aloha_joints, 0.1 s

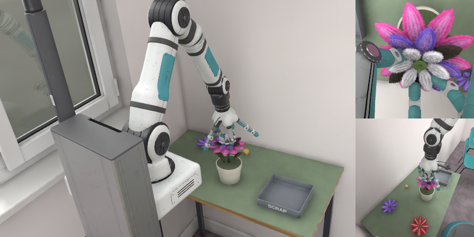R joints -8 26 121 -9 25 -34, 529 54 201, 13 -5 -99, 63 77 5, 44, tips 0 -31 146, 106 -35 135, 19 27 146, -15 21 144, -105 -34 136. Torso joints 757. Base. Camera -497 -713 1017, 61 63 -48, 66 -74 -12
[-0.148, 0.461, 2.120, -0.152, 0.441, -0.599, 0.28, 0.000, -0.031, 0.146, 0.106, -0.035, 0.135, 0.019, 0.027, 0.146, -0.015, 0.021, 0.144, -0.105, -0.034, 0.136, 0.757, 0.000, 0.000, 0.000]

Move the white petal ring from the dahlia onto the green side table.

[-0.146, 0.461, 2.119, -0.149, 0.440, -0.601, 0.18, 0.000, -0.027, 0.145, 0.100, -0.033, 0.140, 0.017, 0.023, 0.145, -0.015, 0.021, 0.145, -0.101, -0.033, 0.140, 0.757, 0.000, 0.000, 0.000]
